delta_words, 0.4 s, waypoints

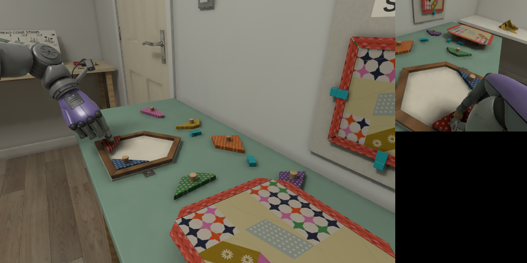R -230 261 575, 32 91 26, 56 4 -82, 0, tips 16 38 121, 15 64 122, 7 32 72, -8 29 66, -17 31 58. Base. Camera 299, 0 40 92, 100 0 0

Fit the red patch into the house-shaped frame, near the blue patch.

R left 2 down 7t500504498i501496499m500500500r500500499l501500501 B500500500
